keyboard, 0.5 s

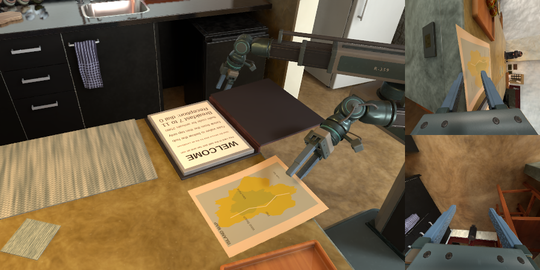R 83 712 1213, -32 94 11, 10 15 -98, 80. L 241 601 605, -67 47 -57, -43 -87 -22, 40. Camera 1609, 1 61 79, 100 -1 0

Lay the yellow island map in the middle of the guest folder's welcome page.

L> f1 w1 x40
